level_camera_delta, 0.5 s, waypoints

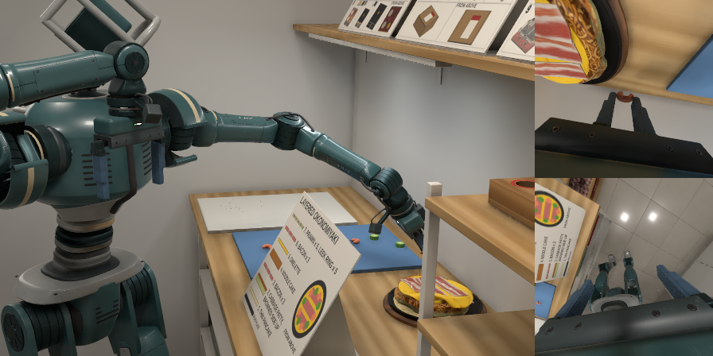R -231 314 1148, 0 100 0, -63 0 -78, 110. L 396 613 1625, 53 85 7, -12 0 99, 28. Base. Camera 711, 0 25 97, 100 0 0

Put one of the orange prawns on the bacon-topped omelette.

R500500500 L535502372500514498497 B500500500
